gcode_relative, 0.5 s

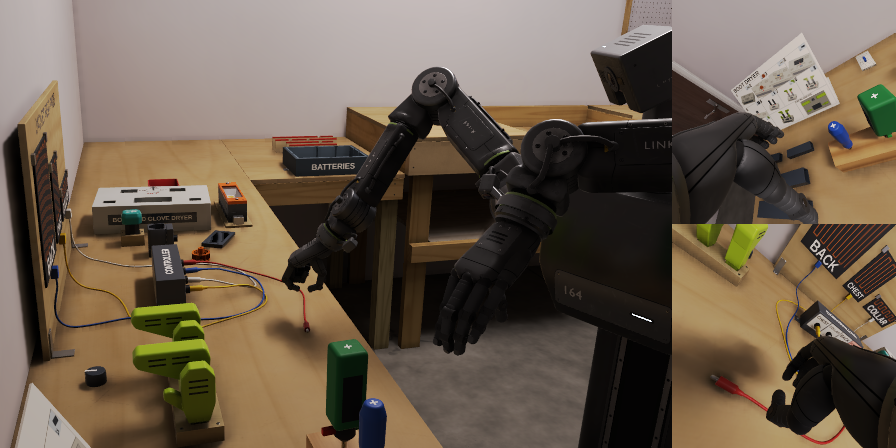R 300 -559 63, 0 -1 -100, 76 -65 0, 7, tips 15 25 91, 15 53 91, 5 37 62, -8 34 55, -18 33 50. L 542 52 302, 0 0 -100, -100 0 0, 81, tips 13 10 103, 18 -89 104, 3 -90 105, -11 -90 102, -24 -88 86. Base. Camera 1095 457 628, -62 -72 -31, -76 64 3

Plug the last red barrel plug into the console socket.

T1 G91 G1 X7.1 Y11.4 Z-22.9 A0.4 B0.0 C4.4 S7.0
